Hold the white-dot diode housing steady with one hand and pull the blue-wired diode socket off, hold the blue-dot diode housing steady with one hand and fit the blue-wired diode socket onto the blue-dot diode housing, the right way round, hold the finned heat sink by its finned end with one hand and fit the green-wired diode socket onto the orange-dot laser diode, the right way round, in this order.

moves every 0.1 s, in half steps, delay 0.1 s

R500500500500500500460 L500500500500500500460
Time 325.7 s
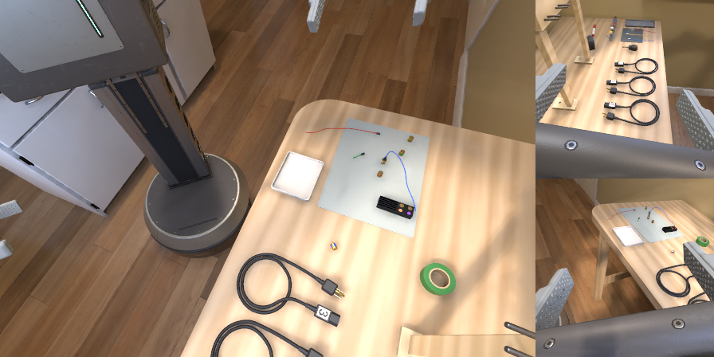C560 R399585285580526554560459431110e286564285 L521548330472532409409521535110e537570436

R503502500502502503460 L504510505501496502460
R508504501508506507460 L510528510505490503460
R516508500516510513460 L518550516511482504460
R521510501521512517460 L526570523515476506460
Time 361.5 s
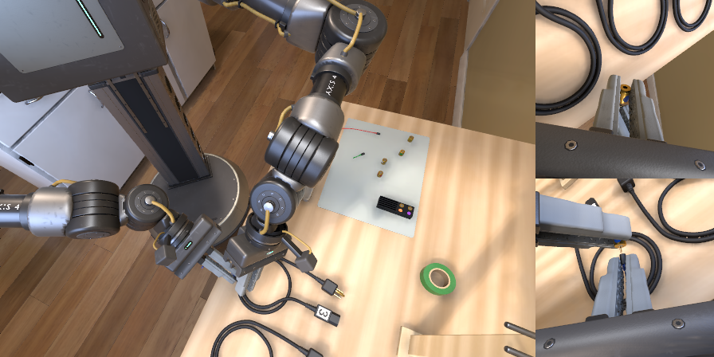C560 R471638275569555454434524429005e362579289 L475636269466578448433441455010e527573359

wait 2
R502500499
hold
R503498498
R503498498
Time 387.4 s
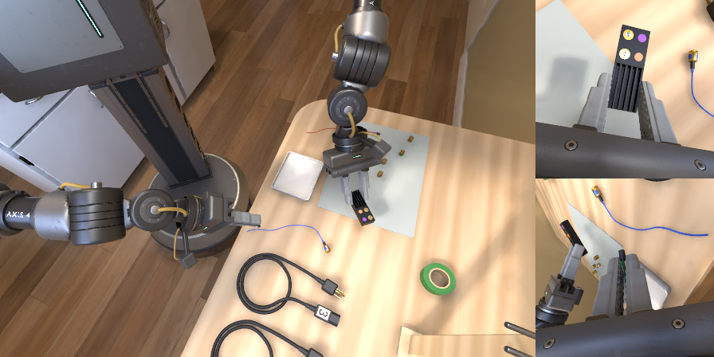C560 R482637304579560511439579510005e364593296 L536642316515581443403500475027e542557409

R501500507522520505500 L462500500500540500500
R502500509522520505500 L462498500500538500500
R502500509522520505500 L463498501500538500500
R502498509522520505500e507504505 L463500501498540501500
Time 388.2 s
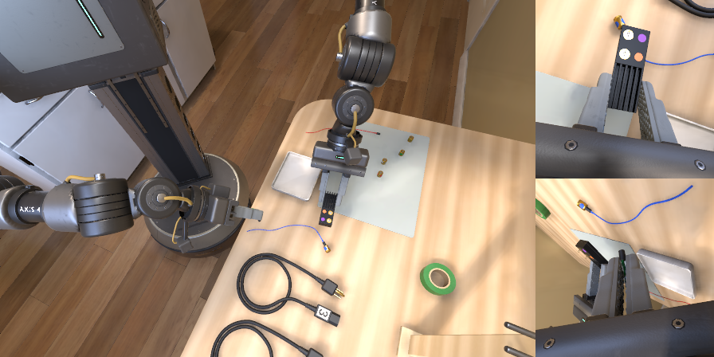C560 R482637307577563509442564551005e366597299 L521643316482581444405500531027e542557409

R502498509522520505500 L464500503500538500500
R502500509522520505500 L464500503500540500500e500494472
R501500507521522504500 L464500503500540500500e500490467
R501500507521522504500 L464502503500540500500
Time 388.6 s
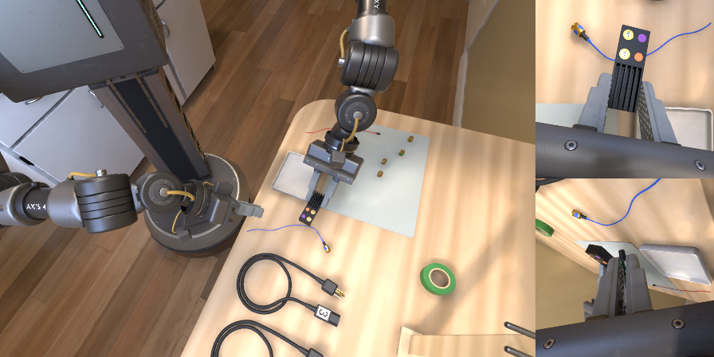C560 R483637309576565508448552568005e368599302 L513643316467581451418500557027e542556405

R502498509521522504500 L462504504500538500500
R502500509522520505500 L462502504500538500500
R502500509522520505500 L465502504500540500500
R502500509521522504500 L468504505500540500500
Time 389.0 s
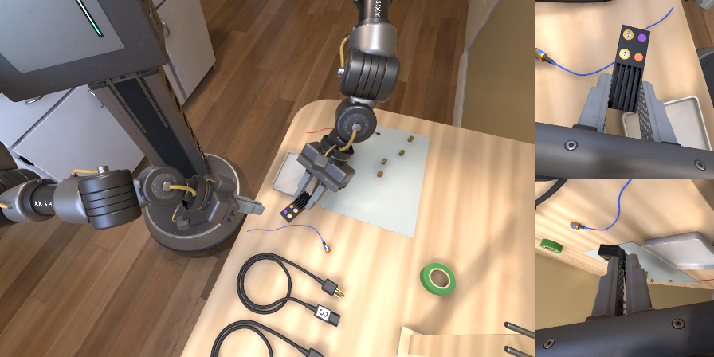C560 R483637311575566506459539583005e369601304 L506643317454581463437500578027e542555398

R501500507521522504500 L465506504502540499500
R500498510521522504500 L467508506502538499500
R500498510521522504500 L468510505501538502500
R502500509521522504500 L472516504501532502500
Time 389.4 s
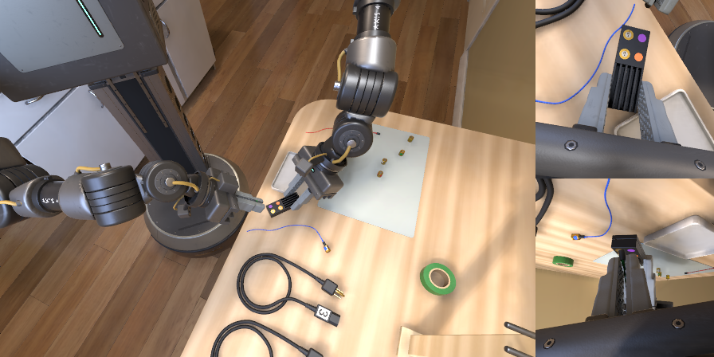C560 R483637313573568505472524593005e371603307 L499645318446581478462500592027e540554388

R503502508521522504500 L475524504500528500500
R503506508518520504500 L484536502500518500500
R505510509515518503500 L493542501500508500500
R508518507515516503500 L497538502
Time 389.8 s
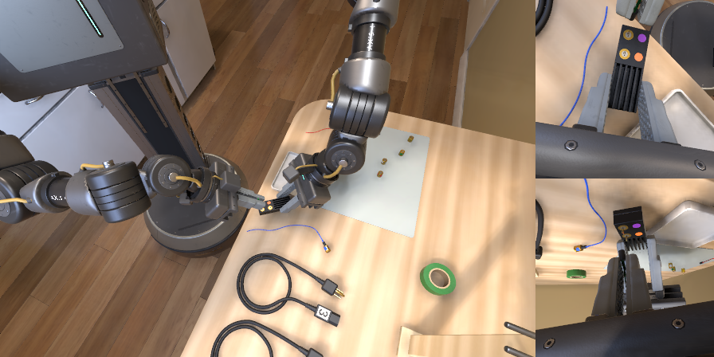C560 R484638315572569504486509599005e373606311 L494650318442581489481500598027e538556379

R512526506512512503500 L498528501e496508488
R514532504 L500514500
R514534502502502499500
R512530499500502500500
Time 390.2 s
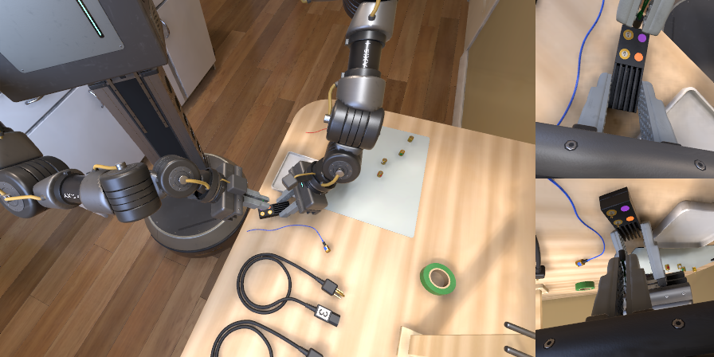C560 R486642316571570504494501600005e375608314 L494656318442581489482500598027e537558376

R510524500
hold
hold
hold
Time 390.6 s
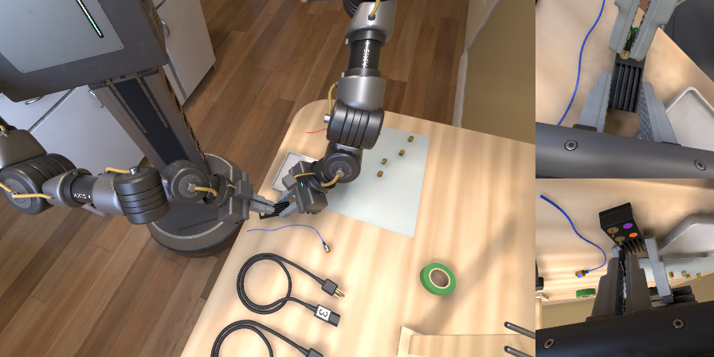C560 R488648316571571503495500600005e376608316 L494656318442581489482500598027e537558376

hold
R500504500e501494494
R501508502501498502500e504488492
R502506499
R500502500
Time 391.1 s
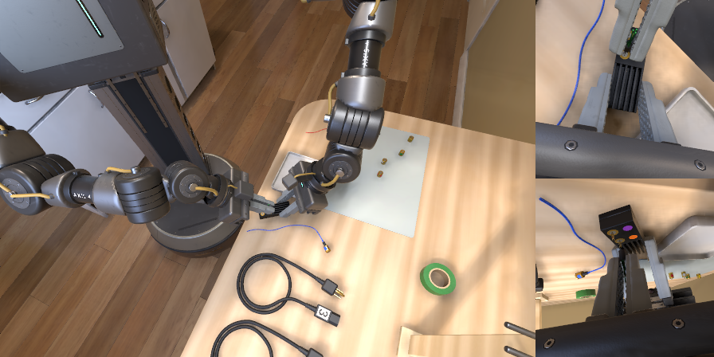C560 R488648316571571503495500600005e376607315 L494656318442581489482500598027e537558376

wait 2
R500500500
hold
R500502500
hold
R500502500
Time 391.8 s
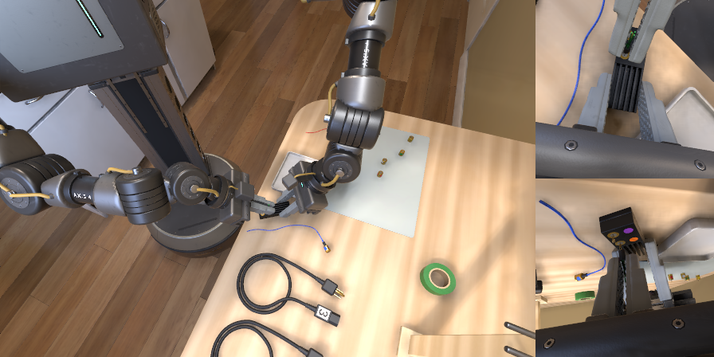C560 R489649316570571504494500600005e377607315 L494656318442581489482500598027e537558376

R500502500
R500504500
R500506500
R500506500500500503500
R500506500
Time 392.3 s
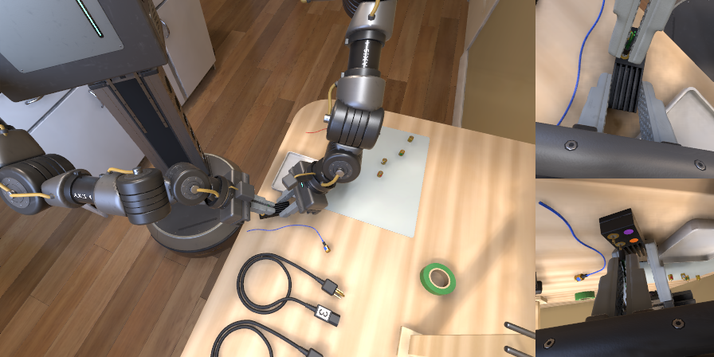C560 R489649316571571504494500600005e377607315 L494656318442581489482500598027e537558376

hold
hold
Re498494494
Re499482483
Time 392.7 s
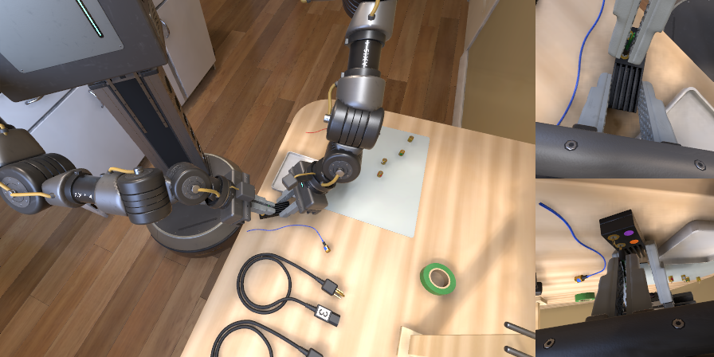C560 R489649316570571504494500600005e377607315 L494656319442581489482500598027e537558376

Re499472476
Re502466473
Re504466476
R500504500501500504500
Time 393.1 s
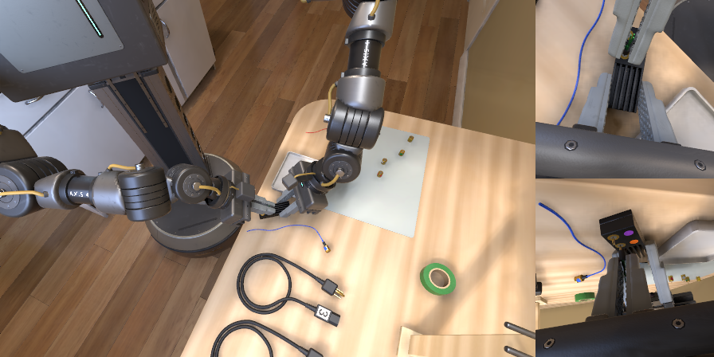C560 R489649316570571504494500600005e377602311 L494656319442581489482500598027e537558376

R500504500501502507500e516474495
R500504500500502510500
R500504500499500508500
R500504500497500502500
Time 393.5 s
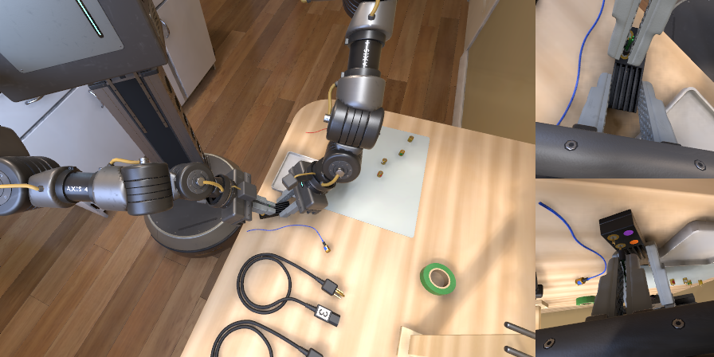C560 R489650316567574503495500600005e380596309 L494656319442581489482500598027e537558376

R500504500498500497500
R500504500498500494500
hold
R502506499502500503500
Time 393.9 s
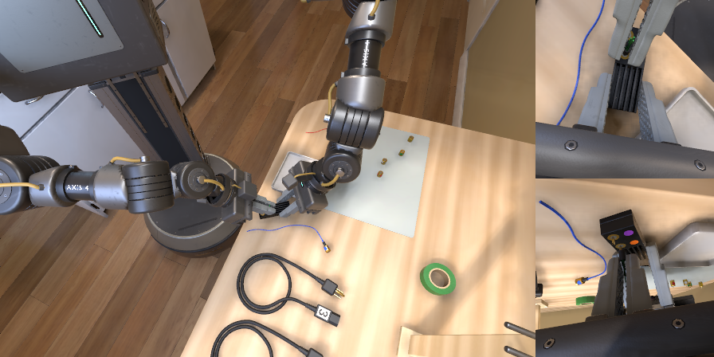C560 R489650316568574502495502600005e379597309 L494656319442581489482500598027e537558376

R502506499505500509500
R502506499506500513500
R502506499506500511500e525474506
R502506499504500502500
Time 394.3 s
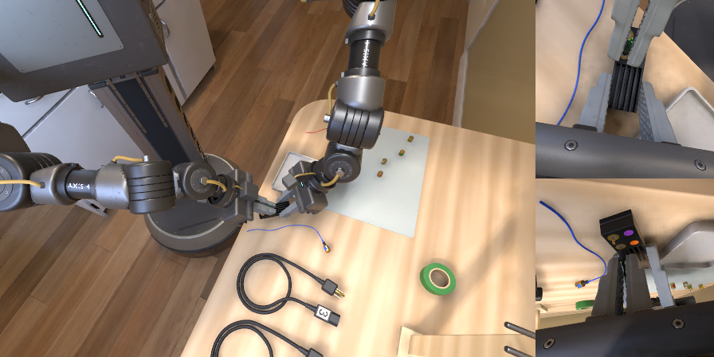C560 R489650316564577504495499600005e382594310 L494656319442581489482500598027e537558376

R500504500502502493500
R499504498503502490500
R499504498501500492500
R500506500496500498500
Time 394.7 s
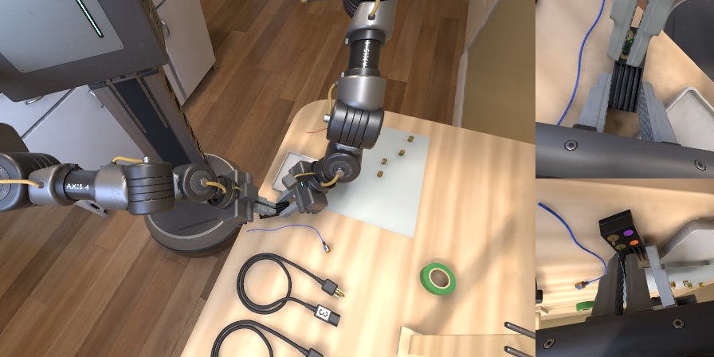C560 R489650316566575506495497600005e381595309 L494656319442581489482500598027e537558376

R500506500492500506500
R503506500489500511500
R502506499492500509500
R502506499498500501500
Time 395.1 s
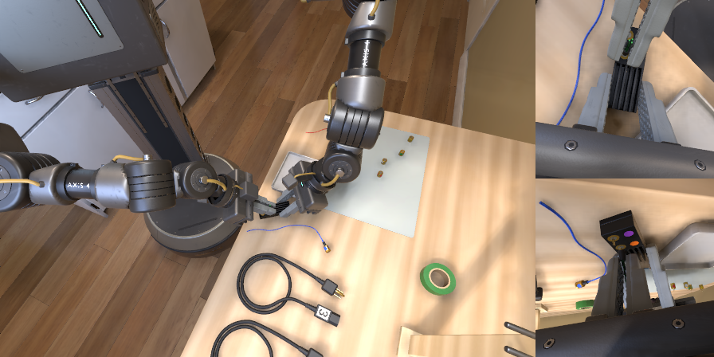C560 R489650316564576503495501600005e382594309 L494656319442581489482500598027e537558376

R502504499506500495500
hold
hold
R500504500500500497500
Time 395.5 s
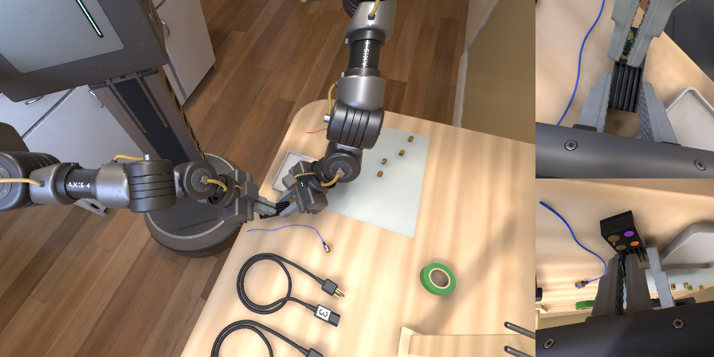C560 R489650316565576504495500600005e382594309 L494656319442581489482500598027e537558376

R500504500499500496500
R500504500499500496500
R502504499500500497500
R502504499499500496500
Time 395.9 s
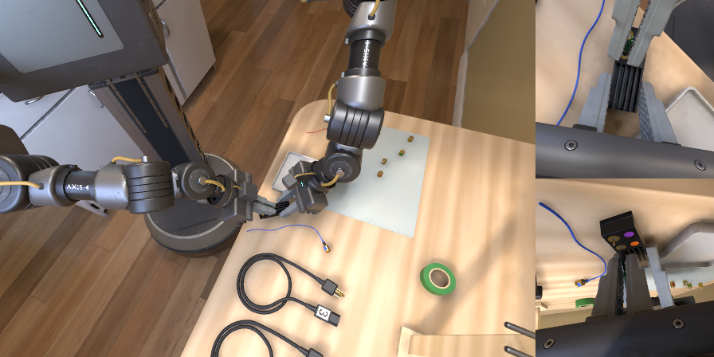C560 R489650316567574503495500600005e380595309 L494656319442581489482500598027e537558376

R500504500499500496500
R500504500499500496500
R500506500499500496500
R502506499500500500500
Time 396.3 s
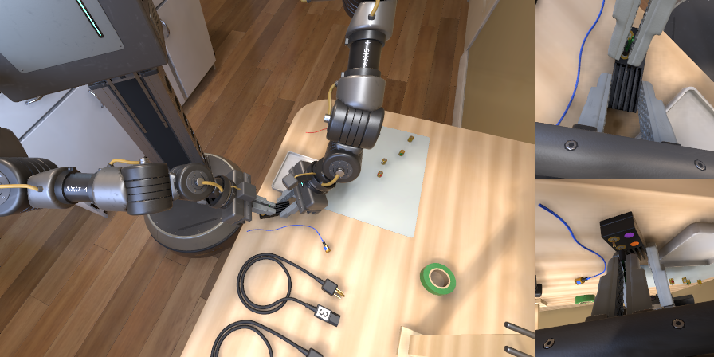C560 R489650316569572503494501600005e378597308 L494656319442581489482500598027e537558376

R502506499502500506500
R502506499505500509500
R502506499505502509500
R502506499502502503500
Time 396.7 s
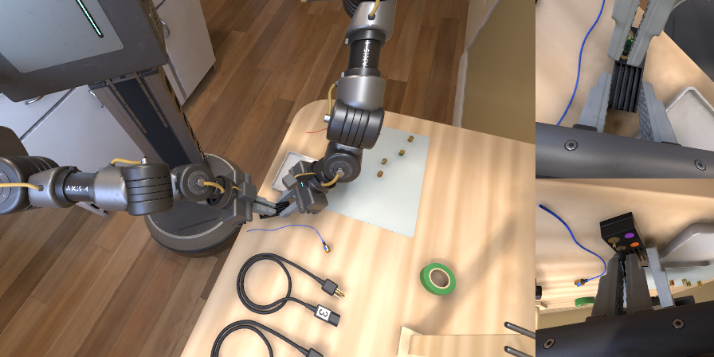C560 R489650316567574504494499600005e380596309 L494656319442581489481500598027e537558376

R502506499502500496500
R502506499501500492500
hold
R502506499499500498500
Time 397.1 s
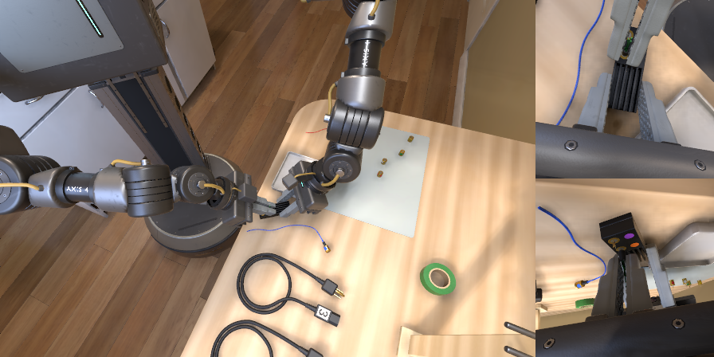C560 R489650316568573505495498600005e379597309 L494656319442581489481500598027e537558376

R503504500495500504500
R503504500494500505500
R503504500494500505500
R502504499498500501500
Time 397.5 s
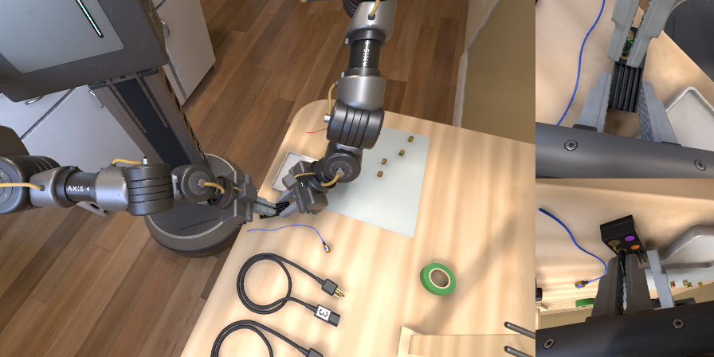C560 R489651316567574503495500600005e380596309 L494656319442581489481500598027e537558376

R502504499503500498500
L498500501500502500500
hold
hold
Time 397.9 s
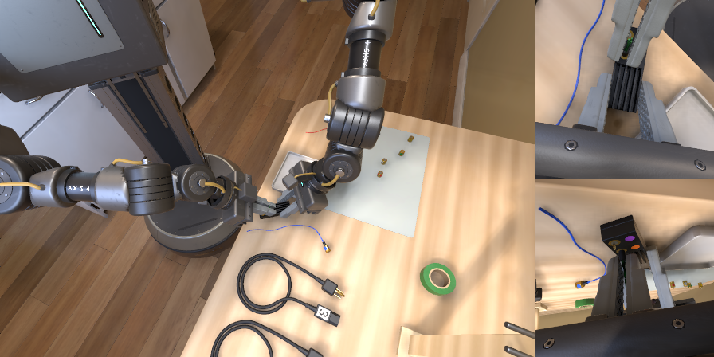C560 R489651316567574504494500600005e380596309 L494656319442581489482500598027e537558376

R502506499499502498500
hold
hold
hold
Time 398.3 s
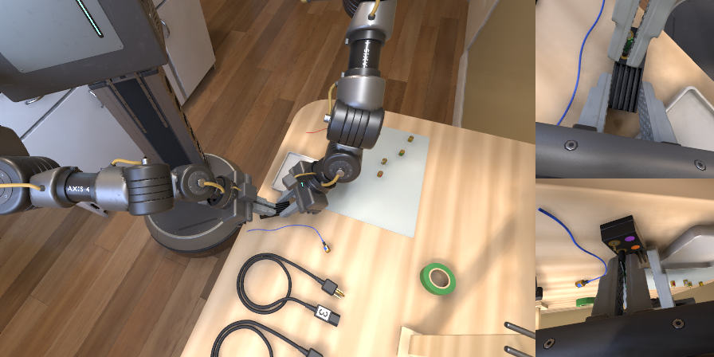C560 R489651316568573503495500600005e379597309 L494656319442581489482500598027e537558376

hold
R502504499
R500500500501500502500
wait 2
R502498499500500500510
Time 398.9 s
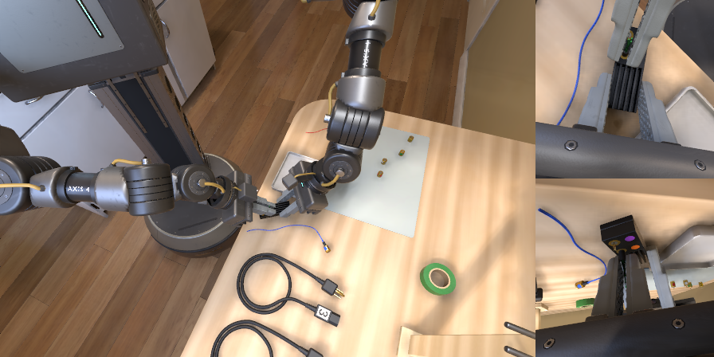C560 R489651316567574504495499600005e379597309 L494656319442581490482500598027e537558376

R502498499500500500508
hold
hold
hold
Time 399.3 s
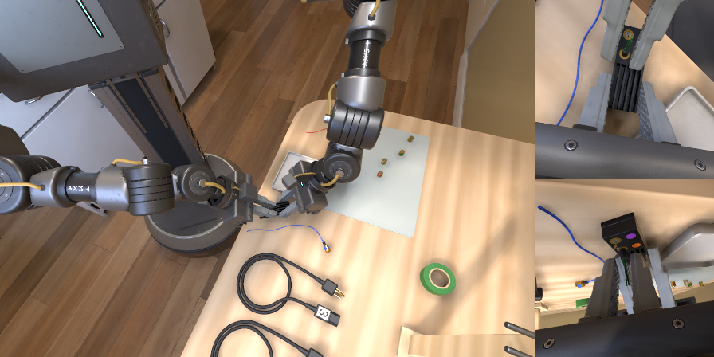C560 R489651316567574504495499600013e380596309 L494656319442581490482500598027e537558376

hold
R484484500
R470466498 L500498500
R453448496e461488460 L499478498
R442438495500498500527 L500456497500498500500
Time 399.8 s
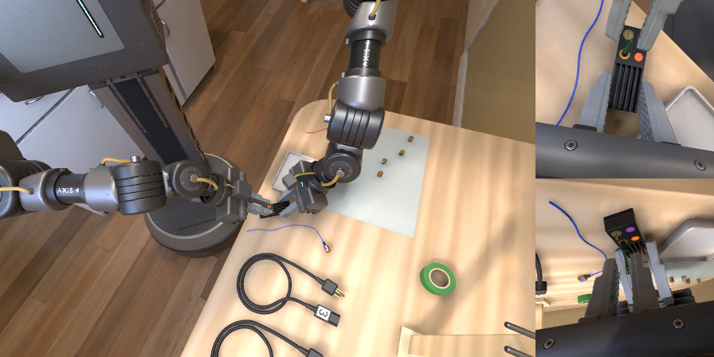C560 R485646315567574504495499600013e377596307 L494655319442581490482500598027e537558376

R435430492 L510446497500486500500
R434430494 L520450497500474500500
R438436493 L528464496500466500500
R447444494 L532482498500462500500
